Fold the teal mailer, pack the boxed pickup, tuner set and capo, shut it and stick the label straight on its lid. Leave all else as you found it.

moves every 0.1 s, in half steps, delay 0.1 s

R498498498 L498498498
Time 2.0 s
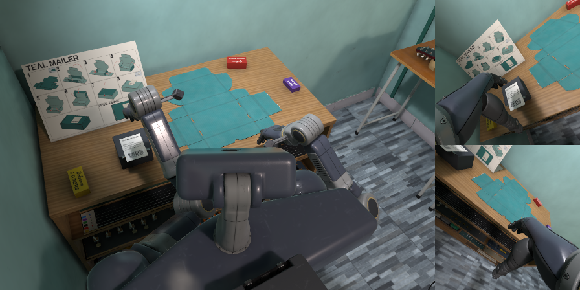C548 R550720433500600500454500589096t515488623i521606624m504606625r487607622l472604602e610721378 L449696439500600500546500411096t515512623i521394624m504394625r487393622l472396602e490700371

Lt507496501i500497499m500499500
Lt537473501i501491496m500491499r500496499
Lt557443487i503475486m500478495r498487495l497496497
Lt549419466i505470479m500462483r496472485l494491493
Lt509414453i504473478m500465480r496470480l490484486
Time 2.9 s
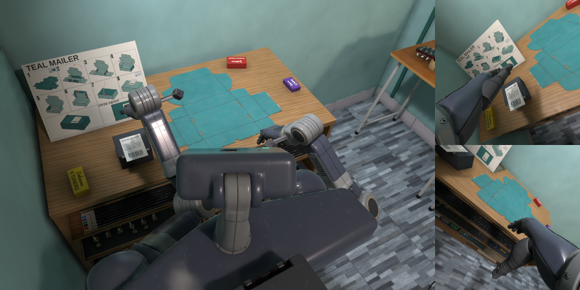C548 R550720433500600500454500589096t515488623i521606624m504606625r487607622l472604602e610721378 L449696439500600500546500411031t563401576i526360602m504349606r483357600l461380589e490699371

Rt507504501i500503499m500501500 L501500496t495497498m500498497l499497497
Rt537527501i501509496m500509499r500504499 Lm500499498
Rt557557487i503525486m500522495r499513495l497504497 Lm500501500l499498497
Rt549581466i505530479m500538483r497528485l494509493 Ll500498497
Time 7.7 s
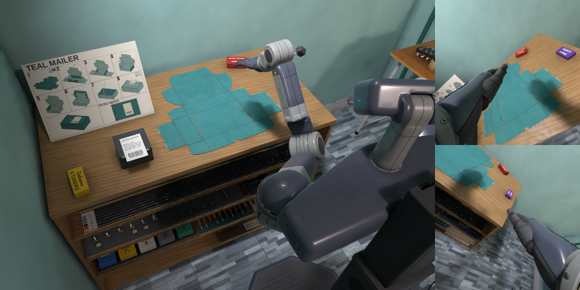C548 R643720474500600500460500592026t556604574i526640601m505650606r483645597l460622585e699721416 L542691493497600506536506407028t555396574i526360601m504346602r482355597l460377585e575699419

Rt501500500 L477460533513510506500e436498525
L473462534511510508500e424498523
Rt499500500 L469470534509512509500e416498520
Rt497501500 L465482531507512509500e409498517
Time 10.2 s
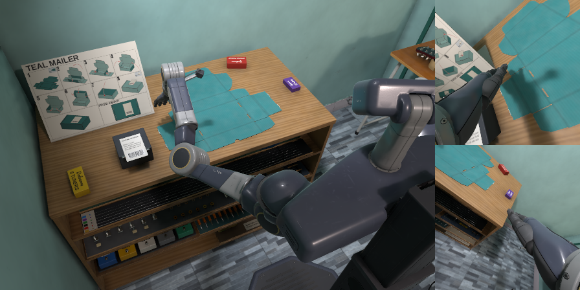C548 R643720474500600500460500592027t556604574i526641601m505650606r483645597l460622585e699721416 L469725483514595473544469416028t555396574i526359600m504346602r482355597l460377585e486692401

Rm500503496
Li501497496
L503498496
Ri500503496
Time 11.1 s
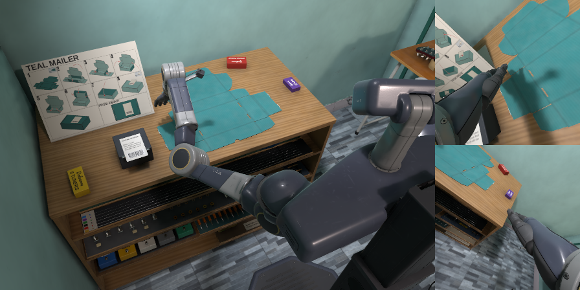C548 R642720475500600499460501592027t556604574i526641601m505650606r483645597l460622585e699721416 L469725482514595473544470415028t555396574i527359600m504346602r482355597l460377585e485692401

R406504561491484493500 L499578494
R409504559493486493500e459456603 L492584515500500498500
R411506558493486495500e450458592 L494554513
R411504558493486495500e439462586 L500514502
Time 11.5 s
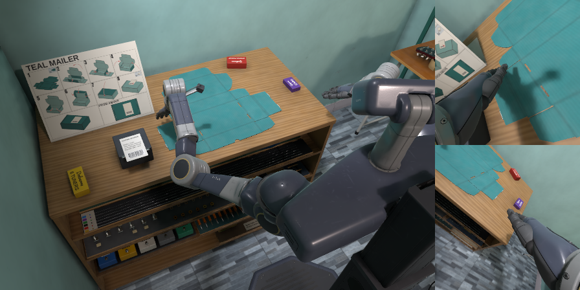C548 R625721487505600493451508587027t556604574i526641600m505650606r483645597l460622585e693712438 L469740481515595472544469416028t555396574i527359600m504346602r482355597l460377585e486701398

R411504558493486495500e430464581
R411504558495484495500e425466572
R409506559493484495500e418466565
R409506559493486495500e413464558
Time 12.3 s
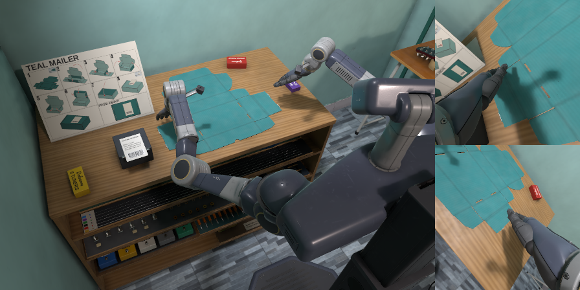C548 R582724515518597482434526571027t556604574i526641600m505650606r483645597l460622585e657696467 L469742482515595473544469415028t555396574i527359600m504346602r482355597l460377585e486702398

R421528555495488495500
R436552551497490495500
R459576543
R481586532
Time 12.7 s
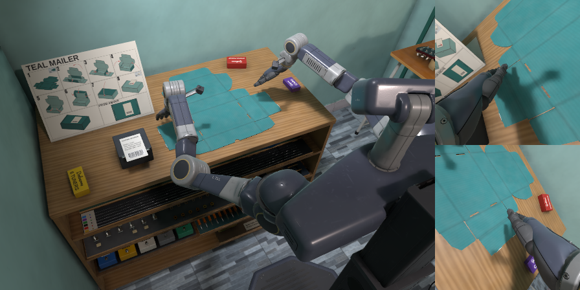C548 R567730525523595478429532563027t556604574i526641600m505650606r483645597l460622585e631689470 L468742482515595473544469415028t555396574i527359600m504346602r482355597l460377585e486702398

R495558518
hold
R504502499
hold
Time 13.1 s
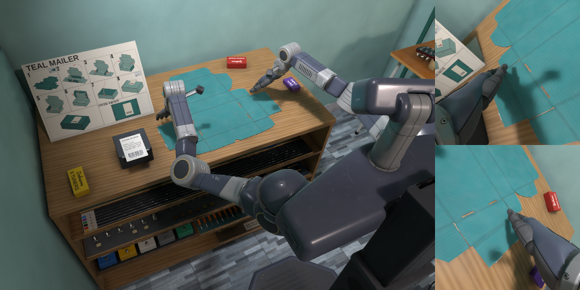C548 R564742530523595479429531563027t556604574i526641600m505650606r483645597l460622585e624692468 L469742482515595473544469415028t555396574i527359600m504346602r482355597l460377585e486702398

hold
hold
R503498496
R505496497
hold
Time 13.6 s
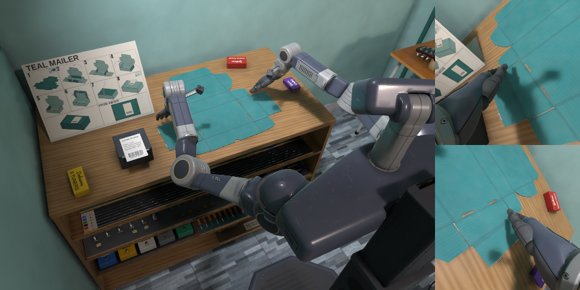C548 R564742530523595479429531563027t556604574i526641600m505650606r483645597l460622585e624693468 L469742482515595473544469416028t555396574i527359600m504346602r482355597l460377585e486702398

R503498496
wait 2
R503500496 L502502498
R503504496 L503506496
R503508496 L503508496
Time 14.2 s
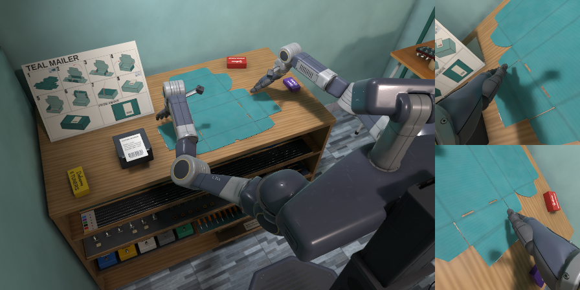C548 R564742530523595479429531563027t556604574i526641600m505650606r483645597l460622585e625693468 L469743482515595473544469415028t555396574i527359600m504346602r482355597l460377585e486702398

R503510496 L503506496
R503508496 L503508496
R503508496 L501508496
R503508496 L501508496
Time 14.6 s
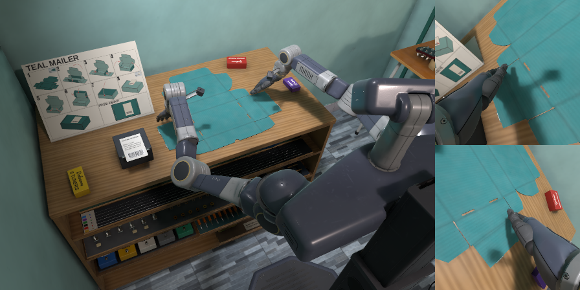C548 R565744530523595479429531563027t556604574i526641600m505650606r483645597l460622585e625694468 L469745482515595473544469415028t555396574i527359600m504346602r482355597l460377585e486704398

R503508496 L503508496
R503508496 L502508498
R503510496m500503495e496498499 L502508498
R503512496m500503495 L502508498
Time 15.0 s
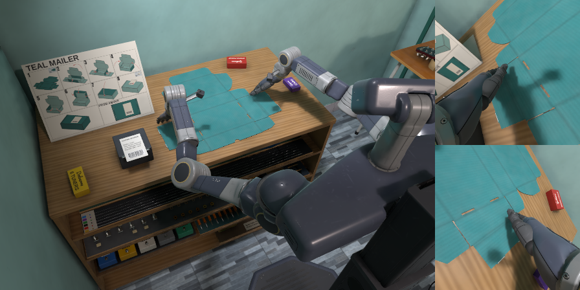C548 R565746530523595480429531563027t556604574i526641600m505651606r483645597l460622585e625695468 L469747481515595473544469416028t555396574i527359600m504346602r482355597l460377585e487705397

R502498498m500503495 L500498500
Rm500503495
Rm499503495
Rm499502495 Lm500499498
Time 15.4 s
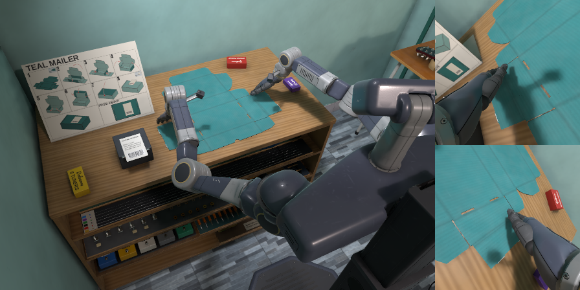C548 R565746530523595480429530563028t556604574i526641600m505652604r483645597l460622585e626695468 L469747482514595473544470415029t555396574i527359600m504346602r482355597l460377585e487705397

hold
R503498496500500500500m500501497 L503498496m500500499
R503498494m500500501 L505498495m500501501
R508500487 L510500489m500501502
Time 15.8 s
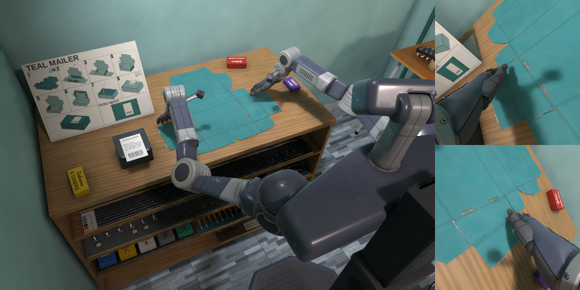C548 R565746530523595480429531563029t556604574i526641600m504654600r483645597l460622585e626694468 L469747482515595473544469415029t555396574i527359600m504345600r482355597l460377585e487705397

R513500478 L515500478498500502500i500498497
R522500461 L522500459
R526500445 L526500443m500501501
R529500440m501499501 L528500435m500501501
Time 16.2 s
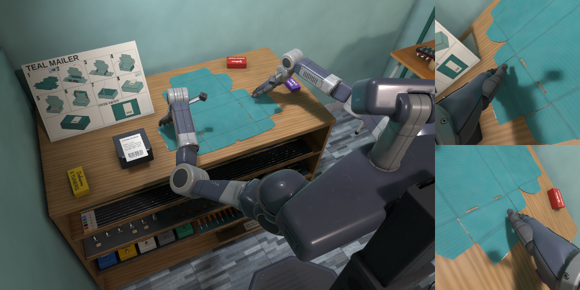C548 R567747525523595480429530563029t556604574i526641600m504654601r483645597l460622585e633698468 L472747477514595472544469416029t555396574i527359600m504345600r482355597l460377585e485709393

R527500437 L530500434
R527500437 L530500434m500502502e493528452
R527500437m501499501 L530500436m500503503e495526453
R529498440 L530500436e498528455
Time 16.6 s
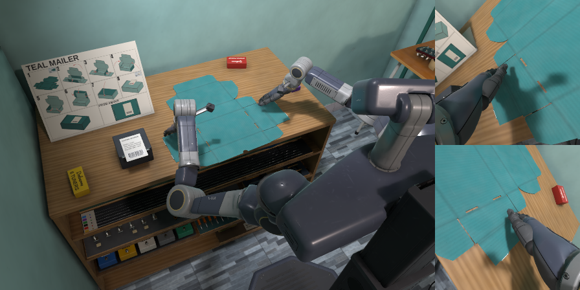C548 R573747512523595480429530563029t556604574i526641600m504654601r483645597l460622585e646705466 L478747463514595473544470416028t555396574i527359600m504345601r482355597l460377585e483717381

R529498440m501499502 L530500436e502528456
R527500437 L530500436e506526458
R527500437m500499502 L526500443m500502502e507522465
R527500437m500500499 L515500468
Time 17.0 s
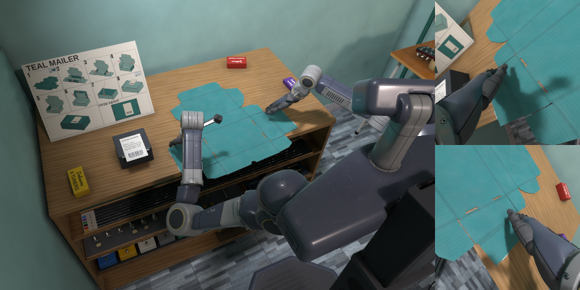C548 R579747498523595480429530564029t556604574i526641600m505654601r483645597l460622585e656711462 L485747449514595473544470416028t555396574i527359600m504347602r482355597l460377585e484724370

R524500447m500499501 Lm500502503
R514500472m500498502 Lm500503503
Lm500502502
R500500498m500500499
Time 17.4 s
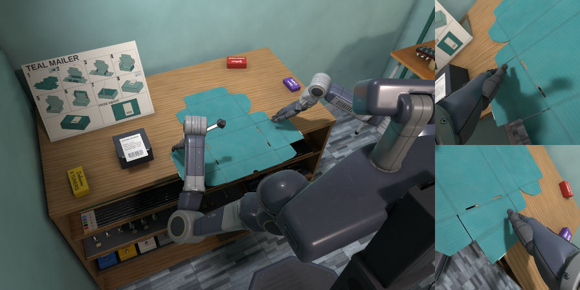C548 R584747488522595480429530564028t556604574i526641600m504652604r483645597l460622585e662715458 L486747445514595473544469416028t555396574i527359600m504347602r482355597l460377585e484725367

Rm500501498 Lm500502503
R502492498 L503492496
R502466502m501501497 L507466495500502498500m500501502
R498448512500498502500m501503495 L516450488504506499500
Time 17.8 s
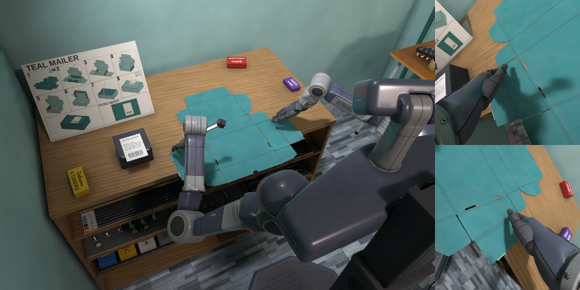C548 R584746488523595480429530563028t556604574i526641600m504651605r483645597l460622585e662714459 L487747445514595472544469416027t555396574i527359600m504348603r482355597l460377585e484725367

R498468526505490511500m500503496 L537474471512518502500m500499498
R498496540511482520500 L557504458518526503500m500499498
R501512551515480524500m500503496 L565520453520530503500e535552436
R500518557514480526500m500503496 L566524451520530503500m500499499e544554432
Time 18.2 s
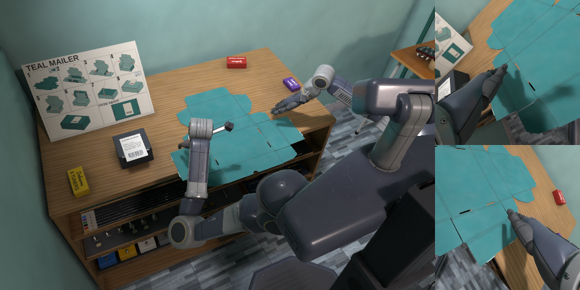C548 R583740492518597483424525560028t556604574i526642600m505651605r483645597l460622585e663713459 L492741441511597477536475410027t555396574i527359600m504348604r482355597l460377585e486729362

R498522556514480526500 L566524451520530501500e561558430
R498524554515480524500 L566524451520530501500e577558430
R498522554515482524500 L564526451520530503500e595556431
R499520550513482524500 L559524454518528503500e606548439
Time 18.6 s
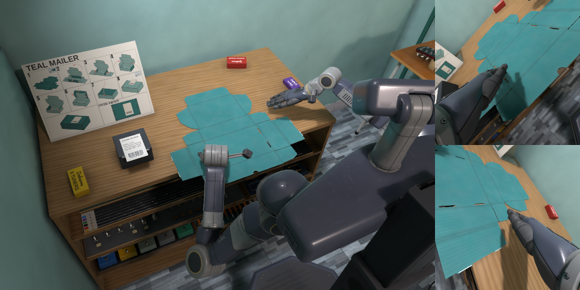C548 R582745507499600497412500547028t556604574i526642600m505651605r483645597l460622585e665719455 L508747430504600493511493401028t555396574i527359600m504347602r482355597l460377585e500741346

R499514534510486518500 L543514468512520502500e587530458
R499510522506492511500 L527508480508512501500e556516476
R499508518505494507500 L518508484506510501500e532506474
R500506516505494507500 L516508484506510499500e515496466
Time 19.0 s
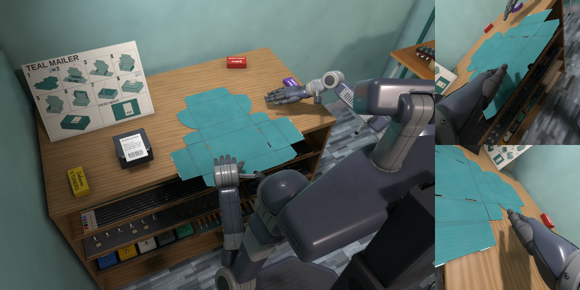C548 R581748516485599503408485537028t556604574i526642599m505651605r483645597l460622585e664722453 L518751423502600504495504400028t555396574i527359600m504347602r482355597l460377585e519749336

R498504514505494509500 L516506486508510501500e460464440
R500508514505494509500i501501499 L521506483506510501500e401420417
R499516524506490511500i501502497 L527518478506512499500e396396412
R497528536510486516500i500501499 L532532474510514499500e412384421
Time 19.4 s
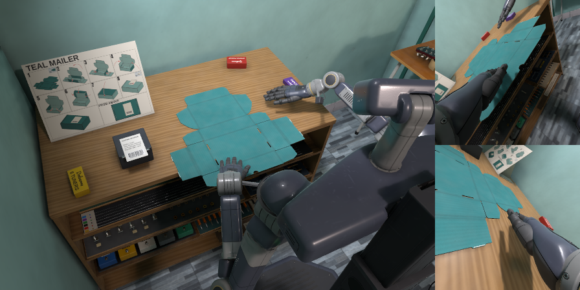C548 R581750520479598505408478532028t556604574i526642599m505651605r483645597l460622585e662724453 L522752420501600508487509401028t555396574i527359600m504347602r482355597l460377585e511741323

R486546526508490513500i500501499 L525540479508510499500e441408447
R471556506i500502497 L512542490e473452478
R458542498i500501498 L503530496e491482495
R447516502
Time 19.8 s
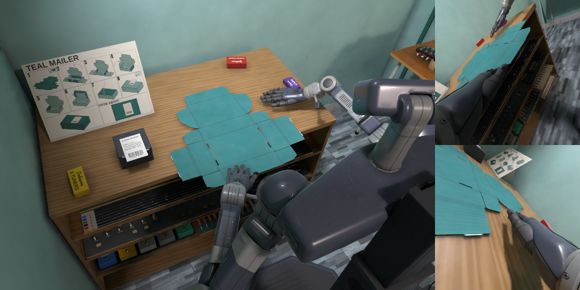C548 R577759525470595507408469524028t556604574i527643598m505651605r483645597l460622585e656726453 L527760417503599513480513403028t555396574i527359600m504346601r482355597l460377585e498722311

R443502506i500500499 Lm501501501
R442500508
R442500508i500501499
R442500508i501504495m500503496 Lm501502502
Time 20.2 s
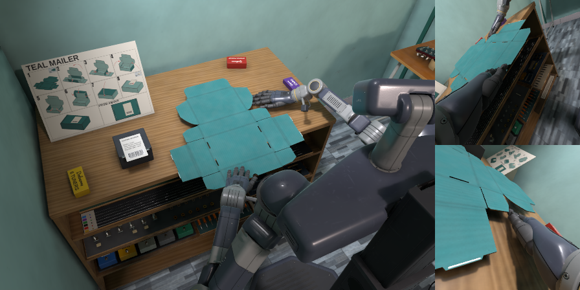C548 R564762527470595508408469524027t556604574i526640602m505651605r483645597l460622585e648724456 L527762417503599514480514403029t555396574i527359600m504346600r482355597l460377585e498721310

R459500506i501504494m500503495 L497484506m501502503e475490517
R484500502m500503495 L494462515e444470536
Ri500503496m500502495 L484464540m500501501e428464564
L472478569m499500499e435482586
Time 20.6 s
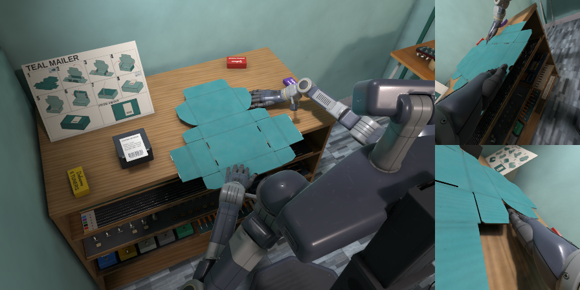C548 R555762528470595508408469524028t556604574i527641600m505652604r483645597l460622585e641722458 L526758418503599513480513403028t555396574i527359600m505347603r482355597l460377585e492718314

R502498498i500500499m500501496 L466488584e459508591
Rm500500497 L465494586e475518587
Ri500502497m499500498 L471502577
L475512563
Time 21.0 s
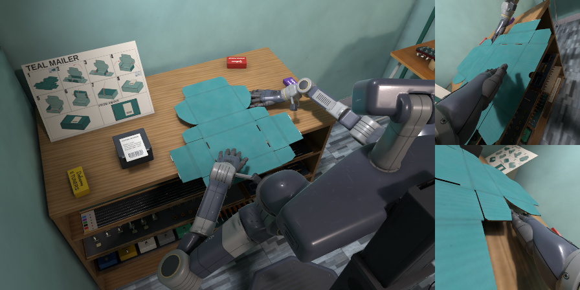C548 R555762528470595508408469524028t556604574i526641601m505654600r483645597l460622585e641722458 L520755433503599513480513403028t555396574i527359600m504347602r482355597l460377585e481717333

Ri500503496m500501500 L482522542
Ri501503495 L491532521
Ri501504495m500500501 L497528506m499500501
Ri501504495 Lm499500501
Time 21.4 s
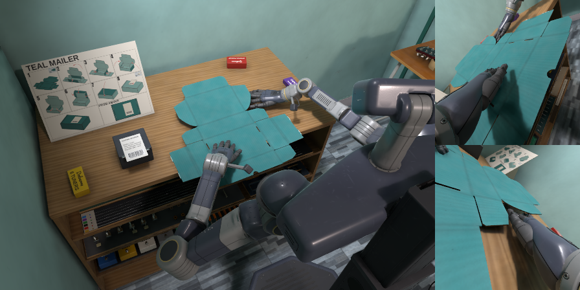C548 R556762528470595508408469524029t556604574i526641600m504653599r483645597l460622585e641722458 L515759446503599514480514403029t555396574i527358599m505345599r482355597l460377585e480719341

Ri500504495m501500501 Li500499498m499502503
Ri500502497 Lm499503504
R500496498502498500500i500502497m502500501 L498508498
R495470491500488498500m502500501 Li500500498m499504505
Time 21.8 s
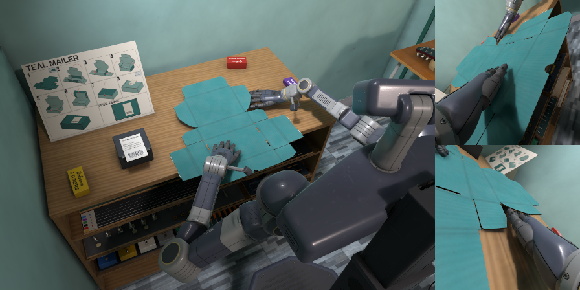C548 R556762528471595508408470525029t556604574i527644597m503653601r483645597l460622585e641722458 L515760446503599516480516403031t555396574i527357597m505344599r482354596l460377585e481720340

R486432482499472494500i500502498m502500501 Li500500498m499505506
R490414472499464490500m502500501e485438534 Li500500497
R499416464500464486500i501501498m500501499 Lm500506507
R512426461500466484500i503501498
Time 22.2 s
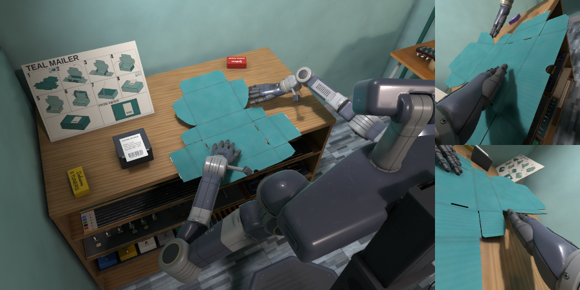C548 R554751525474597502404474509029t556604574i524642599m505652603r483645597l460622585e639714463 L514760447503599517481517403031t555396574i526356596m504343598r482354596l460377585e481721340

R516434458501466482500i504501498 Li500501500m501508508r501503503
R524442449501464482500i505503496 Li500501502m501508509
R530448434502462486500i506504495 Li500500502m502508509
R534466418504464486500e532496501 Lm502507508r501502502
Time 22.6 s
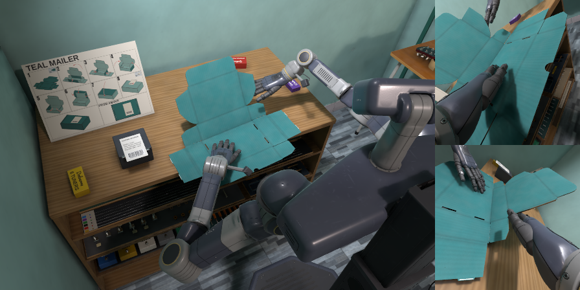C548 R558738518486599498402486488028t556604574i521639601m505653602r483645597l460622585e639704467 L514760447503598517481517403031t555396574i526357595m503344598r481354596l460377585e481721340

R540490409504468486500i507504495e543510494 Li500501503m501508509r501502502
R539518411504474488500i507503496 Li500500501m500508508r501502502
R536540416501482490500i508502497 Lm499507508r500502503
R524538443501490494500i508502497 Lm499507508r500502503
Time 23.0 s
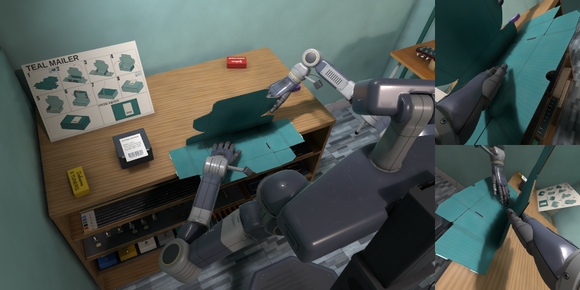C548 R568734498497600500407497462030t556603574i524643596m505653602r483645597l460622585e648707465 L515760447503599517480517403029t555396574i526357597m506346601r483356598l460377585e481721340

R509516477501494496500i508501500 Lm499508508r500501501
Rt500501500i508500501 Lm499507508
R500500498i507499501 Lm498507508r499500500
Ri506498502
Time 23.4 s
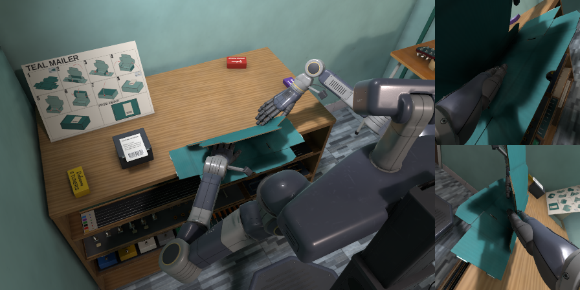C548 R571739491500600501409500459032t557603574i527647593m505653602r483645597l460622585e652712463 L515760447503599517480517403029t555396574i526357597m506347602r483357599l460377585e481720340

R500500500 Lm498507507r499500500
R502486525498500502500t497501500 Lm498506506
R508466558497504504500t496502500i505497503 Lm498507507r500499499
R511464580499512506500
